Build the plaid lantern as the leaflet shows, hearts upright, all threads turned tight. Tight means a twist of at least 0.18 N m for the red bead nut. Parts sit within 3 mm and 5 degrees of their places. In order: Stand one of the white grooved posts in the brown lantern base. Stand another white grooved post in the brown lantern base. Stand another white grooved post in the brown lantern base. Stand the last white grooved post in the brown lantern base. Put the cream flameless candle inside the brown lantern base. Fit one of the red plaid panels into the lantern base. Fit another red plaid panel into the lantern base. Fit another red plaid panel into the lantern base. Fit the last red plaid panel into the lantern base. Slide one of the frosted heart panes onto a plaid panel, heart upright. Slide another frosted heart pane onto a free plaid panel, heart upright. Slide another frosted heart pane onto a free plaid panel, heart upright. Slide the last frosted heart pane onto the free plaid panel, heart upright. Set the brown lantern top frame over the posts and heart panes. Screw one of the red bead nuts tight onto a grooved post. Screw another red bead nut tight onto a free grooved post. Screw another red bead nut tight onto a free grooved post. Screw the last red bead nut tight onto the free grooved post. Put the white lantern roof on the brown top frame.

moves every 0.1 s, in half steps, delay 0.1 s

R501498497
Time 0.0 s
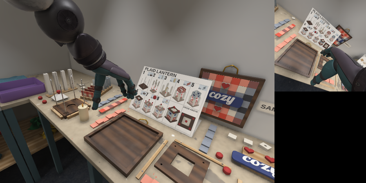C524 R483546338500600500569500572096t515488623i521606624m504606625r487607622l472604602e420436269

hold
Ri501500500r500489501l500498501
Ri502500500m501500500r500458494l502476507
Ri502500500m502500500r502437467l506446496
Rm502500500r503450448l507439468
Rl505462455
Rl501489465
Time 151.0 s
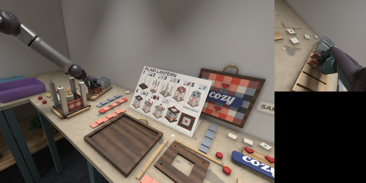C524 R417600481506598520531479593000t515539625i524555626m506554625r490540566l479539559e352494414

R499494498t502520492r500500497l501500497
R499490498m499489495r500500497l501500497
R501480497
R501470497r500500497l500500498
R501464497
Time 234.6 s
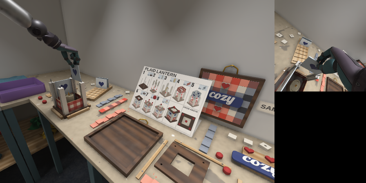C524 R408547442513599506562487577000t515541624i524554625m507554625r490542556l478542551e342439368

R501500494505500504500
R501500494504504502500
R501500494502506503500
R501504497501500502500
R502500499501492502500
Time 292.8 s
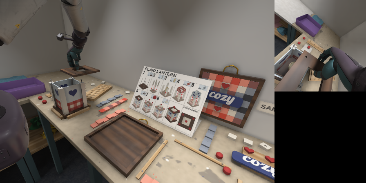C524 R404551449503600497422505563040t515515625i521569626m503570626r490540566l478539560e447460358

R480534513
R492524503
hold
R497504499
R499500498
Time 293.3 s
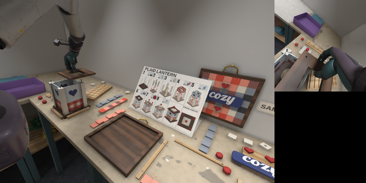C524 R397557454503600497422505563040t515515625i521569626m503570626r490540566l478539560e443465365

hold
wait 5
R501496494
R503496493
hold
hold
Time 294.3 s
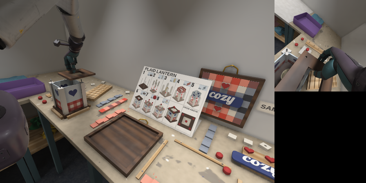C524 R397558454503600497422504563040t515515625i521569626m503570626r490540566l478539560e443465365

hold
hold
R490498485
R480500470
R469500456
R464498449
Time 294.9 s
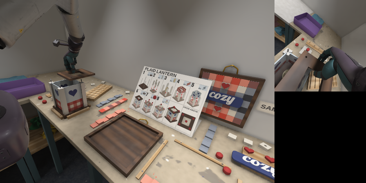C524 R397558452503600497422505563040t515515625i521569626m503570626r490540566l478539560e443464364

R461498444498498501500
R462498446
R469500453
R477498465
R485498477
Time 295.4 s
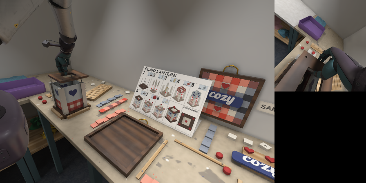C524 R389558442503600497422504562040t515515625i521569626m503570626r490540566l478539560e441459360

R490498485
hold
hold
hold
hold
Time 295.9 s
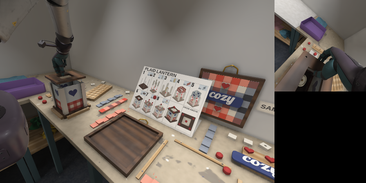C524 R387558439503600496422504562040t515515625i521569626m503570626r490540566l478539560e441458359

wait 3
R501498497502502499500
R501500497
R501502497
R498504497
R498506497
R499508496
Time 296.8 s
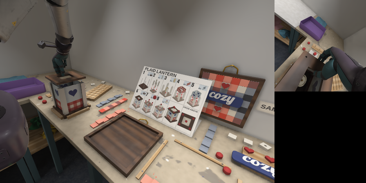C524 R387559439503600497422504563040t515515625i521569626m503570626r490540566l478539560e440458359

R501508497
R501508497
R501508497
R499506496
R499504496
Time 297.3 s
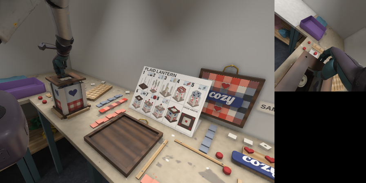C524 R387561439503600497422504563040t515515625i521569626m503570626r490540566l478539560e441458360

hold
hold
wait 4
R501504497
R501510497
R501514497
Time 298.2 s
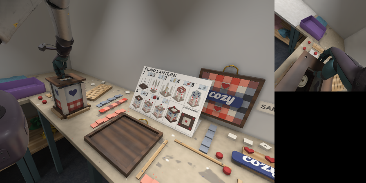C524 R387562439503600497422504563040t515515625i521569626m503570626r490540566l478539560e441459360

R501514497
R499514496
R499512496
hold
R499502498
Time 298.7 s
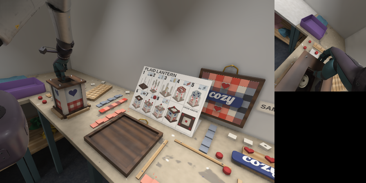C524 R387565439503600497422504563040t515515625i521569626m503570626r490540566l478539560e441461362

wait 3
R501500497t501510499i500501500m500498500
Rt500503500i500501500m500499500
Rt500499500m500501500
Rt500496500i500502500m500503500
R501498497t500495500i499504500m500505500
Rt500490499i501514499m501513499
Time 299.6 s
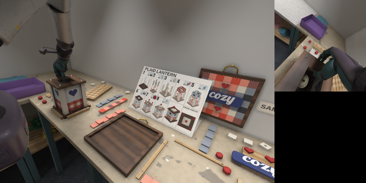C524 R387566439503600497422504563043t515513625i521571626m503571626r490540566l478539560e441461362

Rt500496499i502512500m502511499
Rt500500499i503507500m502507499
Rm502502500
Rt500502500
R499494496
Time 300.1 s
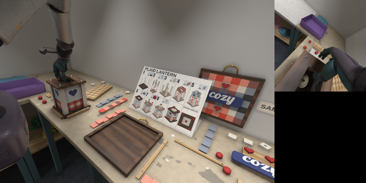C524 R387566439503600497422504563060t515508624i523584626m506584625r490540566l478539560e441461362

R499476496
R499456496
R501438497
R501434497
R499450498
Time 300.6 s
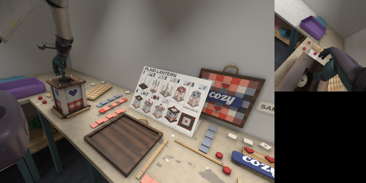C524 R387559439503600497422504563060t515509624i523584626m506584625r490540566l478539560e441458359

hold
R501490497
hold
hold
Ri500501500m500499500
Rt500495501i499507501m500488496
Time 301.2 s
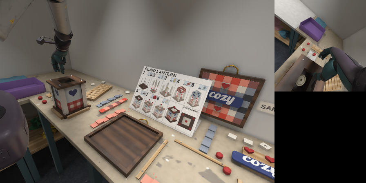C524 R387555439503600497422504563060t515509624i523584626m506584626r490540566l478539560e440455357

Rt500488500i496515500m499470480
Rt500482499i494518498m500464462
Rt500484498i494514497m501474460
Ri496507498
Rm501497489
